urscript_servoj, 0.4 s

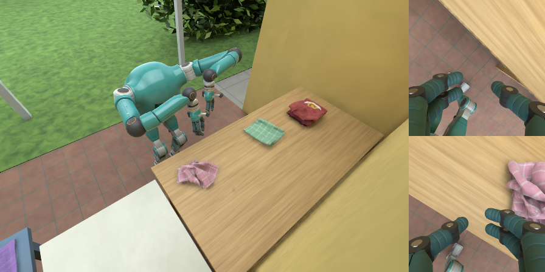R joints 125 43 -63 104 -97 97 -36, 513 14 949, 33 8 -94, 53 -84 12, 21, tips 0 -20 145, 12 19 146, -12 19 146. L joints 138 82 -81 131 -71 84 26, 408 162 943, 14 -6 -99, 60 -79 13, 37, tips 0 28 146, 12 -26 147, -12 -26 147. Torso joints 336. Base. Camera 1075 -445 1763, -49 42 -76, 63 77 2
servoj([2.1760, 0.7589, -1.0911, 1.8119, -1.6855, 1.7015, -0.6358]) # right
rq_move(212) # right
set_thumb([0.000, -0.020, 0.145]) # right
set_index([0.012, 0.019, 0.146]) # right
set_middle([-0.012, 0.019, 0.146]) # right
servoj([2.4147, 1.4333, -1.4145, 2.2834, -1.2312, 1.4734, 0.4567]) # left
rq_move(180) # left
set_thumb([0.000, 0.028, 0.146]) # left
set_index([0.012, -0.026, 0.147]) # left
set_middle([-0.012, -0.026, 0.147]) # left
set_torso([0.336])
set_base([0.000, 0.000, 0.0000])

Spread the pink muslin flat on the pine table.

servoj([2.1457, 0.9279, -1.1122, 2.0167, -1.8186, 1.6800, -0.7796]) # right
rq_move(211) # right
set_thumb([0.000, -0.020, 0.146]) # right
set_middle([-0.012, 0.019, 0.147]) # right
servoj([2.3739, 1.4927, -1.3980, 2.2368, -1.2747, 1.3652, 0.5569]) # left
rq_move(181) # left
set_middle([-0.012, -0.027, 0.147]) # left
